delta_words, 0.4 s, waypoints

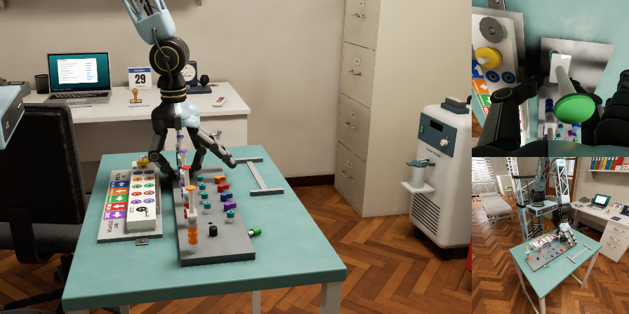R -141 427 1095, 3 100 1, 98 -3 21, 25, tips 0 -26 176, 30 125 157, 0 22 179, -30 125 157. Camera 466, 0 34 94, 100 1 0

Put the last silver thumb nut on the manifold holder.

R right 0 close 17t500505498i500493506m500492497r500493506
